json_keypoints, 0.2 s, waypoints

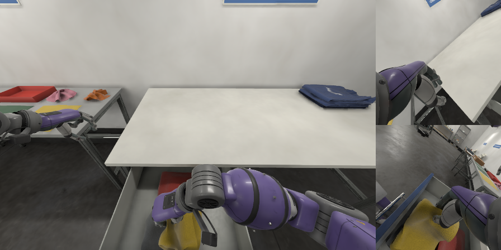R 286 54 816, -1 -5 -100, 0 100 -5, 6, tips 17 39 123, 23 60 125, 6 59 124, -10 43 56. L 522 378 964, 24 -9 -97, -91 33 -26, 32, tips 15 -23 124, 23 -70 126, 6 -71 125, -10 -40 66. Base. Head 0 40. Camera 181 0 1289, 76 0 -65, 0 -100 0
{"right": {"points": [287.4, 59.9, 935.5, 286.3, 40.6, 816.4, 286.4, 66.4, 815.0], "thumb": [17.3, 38.6, 123.0], "index": [23.3, 60.0, 125.1], "middle": [6.2, 58.7, 124.4], "ring": [-9.8, 43.3, 55.5]}, "left": {"points": [493.0, 388.7, 1079.5, 498.3, 387.1, 956.8, 545.8, 369.7, 970.3], "thumb": [15.0, -23.2, 124.5], "index": [23.4, -70.3, 125.8], "middle": [6.4, -70.6, 125.0], "ring": [-10.0, -40.2, 66.0]}, "base": [0.0, 0.0, 0.000], "head": [0.001, 0.701]}

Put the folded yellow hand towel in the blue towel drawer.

{"right": {"points": [287.4, 60.8, 934.5, 286.4, 44.5, 815.2, 286.5, 64.5, 814.2], "thumb": [17.3, 56.3, 115.9], "index": [21.7, 49.1, 121.0], "middle": [5.9, 50.0, 120.2], "ring": [-9.8, 42.7, 55.8]}, "left": {"points": [493.3, 388.8, 1079.6, 498.5, 387.2, 956.9, 546.1, 369.8, 970.3], "thumb": [14.9, -23.2, 124.5], "index": [23.3, -70.3, 125.8], "middle": [6.4, -71.0, 125.2], "ring": [-10.0, -40.2, 65.4]}, "base": [-0.1, 0.1, 0.000]}
